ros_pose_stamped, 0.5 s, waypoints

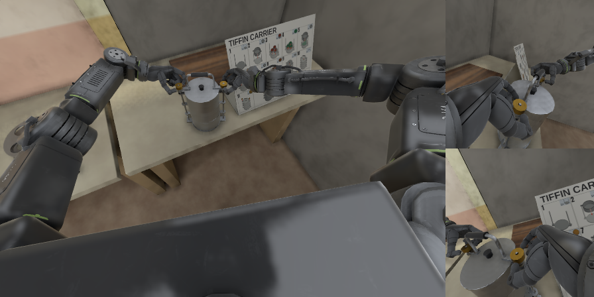R 582 -92 192, 7 84 -54, 100 -8 0, 21, tips 13 16 91, 14 61 92, 6 38 59, -8 34 51, -18 33 46. L 592 55 193, -61 -58 -55, -69 73 0, 20, tips 13 -16 90, 14 -61 91, 5 -36 59, -8 -33 54, -18 -34 47. Base. Camera 118 -11 616, 45 -8 -89, -17 -98 0
right_pose: {position: {x: 0.5822, y: -0.0924, z: 0.1924}, orientation: {x: -0.646, y: -0.595, z: -0.351, w: 0.325}}
right_gripper: {position: 0.0212}
right_thumb: {thumb_x: 0.0131, thumb_y: 0.0157, thumb_z: 0.0907}
right_index: {index_x: 0.0138, index_y: 0.0615, index_z: 0.0921}
right_middle: {middle_x: 0.0057, middle_y: 0.0376, middle_z: 0.0588}
right_ring: {ring_x: -0.0080, ring_y: 0.0340, ring_z: 0.0513}
right_little: {little_x: -0.0183, little_y: 0.0333, little_z: 0.0464}
left_pose: {position: {x: 0.5921, y: 0.0549, z: 0.1934}, orientation: {x: 0.326, y: -0.817, z: 0.176, w: 0.441}}
left_gripper: {position: 0.0197}
left_thumb: {thumb_x: 0.0135, thumb_y: -0.0163, thumb_z: 0.0905}
left_index: {index_x: 0.0137, index_y: -0.0611, index_z: 0.0915}
left_middle: {middle_x: 0.0050, middle_y: -0.0360, middle_z: 0.0590}
left_ring: {ring_x: -0.0081, ring_y: -0.0335, ring_z: 0.0535}
left_little: {little_x: -0.0184, little_y: -0.0337, little_z: 0.0470}
base: {forward: 0.0000, left: 0.0000, turn_left: 0.000}

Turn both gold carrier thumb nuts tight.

right_pose: {position: {x: 0.5810, y: -0.0931, z: 0.1930}, orientation: {x: -0.543, y: -0.690, z: -0.297, w: 0.375}}
right_gripper: {position: 0.0189}
right_thumb: {thumb_x: 0.0135, thumb_y: 0.0175, thumb_z: 0.0903}
right_index: {index_x: 0.0138, index_y: 0.0615, index_z: 0.0922}
right_middle: {middle_x: 0.0057, middle_y: 0.0373, middle_z: 0.0610}
right_ring: {ring_x: -0.0079, ring_y: 0.0335, ring_z: 0.0558}
right_little: {little_x: -0.0172, little_y: 0.0324, little_z: 0.0500}
left_pose: {position: {x: 0.5927, y: 0.0542, z: 0.1925}, orientation: {x: 0.439, y: -0.763, z: 0.236, w: 0.412}}
left_gripper: {position: 0.0188}
left_thumb: {thumb_x: 0.0140, thumb_y: -0.0180, thumb_z: 0.0907}
left_index: {index_x: 0.0134, index_y: -0.0611, index_z: 0.0914}
left_middle: {middle_x: 0.0050, middle_y: -0.0374, middle_z: 0.0644}
left_ring: {ring_x: -0.0082, ring_y: -0.0334, ring_z: 0.0547}
left_little: {little_x: -0.0176, little_y: -0.0328, little_z: 0.0501}
base: {forward: -0.0001, left: 0.0000, turn_left: 0.000}
